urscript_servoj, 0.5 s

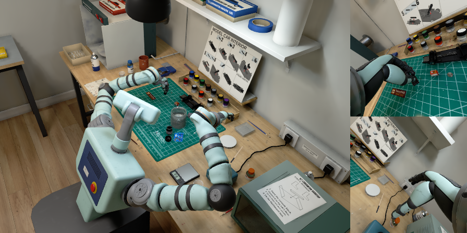R joints 146 84 -75 118 109 -94 93, 562 -159 1065, 33 7 -94, 94 10 34, 81, tips 13 -10 103, 18 89 104, 3 90 105. L joints 66 83 -11 113 100 -122 119, 608 375 899, 19 -11 -98, -77 -64 -8, 0, tips 13 -34 105, 20 -46 105, 5 -47 105. Torso joints 53. Base. Camera -112 -786 1889, 43 62 -66, 84 -54 3
servoj([2.5475, 1.4602, -1.3109, 2.0628, 1.9045, -1.6424, 1.6277]) # right
rq_move(0) # right
set_thumb([0.013, -0.010, 0.103]) # right
set_index([0.018, 0.089, 0.104]) # right
set_middle([0.003, 0.090, 0.105]) # right
servoj([1.1537, 1.4554, -0.1847, 1.9665, 1.7372, -2.1264, 2.0754]) # left
rq_move(255) # left
set_thumb([0.013, -0.034, 0.105]) # left
set_index([0.020, -0.046, 0.105]) # left
set_middle([0.005, -0.047, 0.105]) # left
set_torso([0.053])
set_base([0.000, 0.000, 0.0000])

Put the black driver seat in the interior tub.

servoj([2.5492, 1.4605, -1.3099, 2.0620, 1.9065, -1.6433, 1.6271]) # right
servoj([1.5786, 1.3169, -0.5628, 1.8685, 1.6944, -2.4993, 2.5469]) # left
set_thumb([0.015, -0.045, 0.101]) # left
set_index([0.019, -0.041, 0.103]) # left
set_middle([0.005, -0.041, 0.102]) # left
